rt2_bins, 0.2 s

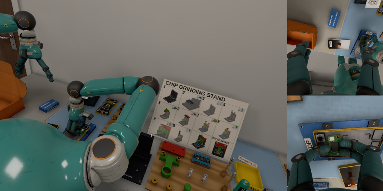R 382 -5 20, 0 1 -100, -98 18 0, 22, tips 0 -21 129, 12 18 130, -12 18 131. L 436 213 242, 0 0 -100, 0 -100 0, 126, tips 0 75 145, 12 -74 147, -12 -74 147. Base. Camera -237 -314 687, 84 4 -54, 14 -98 16

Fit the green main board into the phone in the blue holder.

0 128 128 128 128 128 128 207 128 124 129 128 131 128 128 131 128 128 128 128 128 128 128 0 128 128 128 128 128 128 128 128 128 128 128 128
